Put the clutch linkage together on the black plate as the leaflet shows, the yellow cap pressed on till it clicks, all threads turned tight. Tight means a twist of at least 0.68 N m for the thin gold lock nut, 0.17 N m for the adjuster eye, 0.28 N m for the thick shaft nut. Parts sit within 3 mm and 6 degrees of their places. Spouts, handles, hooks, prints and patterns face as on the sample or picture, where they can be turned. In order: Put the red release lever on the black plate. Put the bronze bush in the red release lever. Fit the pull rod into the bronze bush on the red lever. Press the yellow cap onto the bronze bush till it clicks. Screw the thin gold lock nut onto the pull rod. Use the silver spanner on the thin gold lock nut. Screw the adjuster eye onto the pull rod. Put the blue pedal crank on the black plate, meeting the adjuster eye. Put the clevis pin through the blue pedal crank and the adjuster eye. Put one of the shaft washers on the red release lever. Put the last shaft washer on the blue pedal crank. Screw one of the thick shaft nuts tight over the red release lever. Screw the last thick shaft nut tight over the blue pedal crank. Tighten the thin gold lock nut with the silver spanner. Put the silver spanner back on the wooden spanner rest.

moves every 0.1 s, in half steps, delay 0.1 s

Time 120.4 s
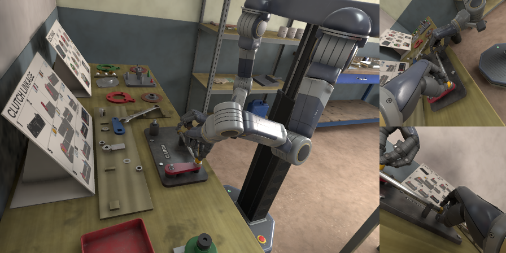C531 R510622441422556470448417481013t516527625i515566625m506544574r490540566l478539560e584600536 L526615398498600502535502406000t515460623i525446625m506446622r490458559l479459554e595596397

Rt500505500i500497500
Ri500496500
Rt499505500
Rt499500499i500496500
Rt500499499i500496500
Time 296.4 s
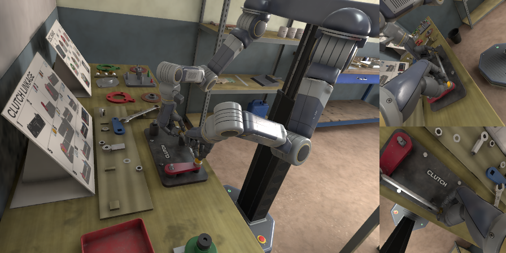C531 R508622439564574523431568474007t515529625i516557625m507545563r490543556l478542551e530586500 L526615398499600502535502406000t515459623i524445626m506447622r490459560l478459554e595596397

Rt501506499i501496499
Rt500499500i500501500
Rt500498500i500502500
Rt500497500i500503500
Rt500496500i499503500
R500500500t500498500i499505500m500498503r500498504l500498503
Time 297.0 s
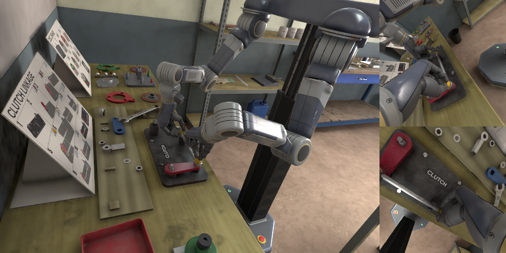C531 R508622439564573523431568474013t515526625i516561625m507545563r490543556l478542551e530586500 L526615398499600502535502406000t515459623i524445626m506447622r490459560l478459554e595596397

Rt500500499m500499503r500499503l500499504
Rt500502499m500499507r500498507l501498506
Ri500502500m500500504r500500504l501499502
Rr500499503l501498503
Rm500499504r500500502l501499503
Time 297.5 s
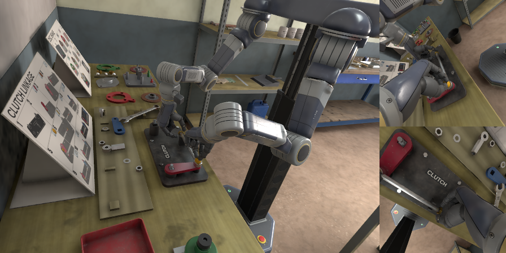C531 R508622439564573523432568474014t515526624i515567625m507544569r490541563l479539556e530586500 L526615398499600502535502406000t515459623i524445626m506447622r490459560l478459554e595596397

R500500500501500502500r500500502
R501500502496500512500r500500502l500500502
R503498501491500525500m500500502r500500502l500500501e516518528
R506496504485500538500m499501502
R509496505482500546500r500499501
R510498504482500551500
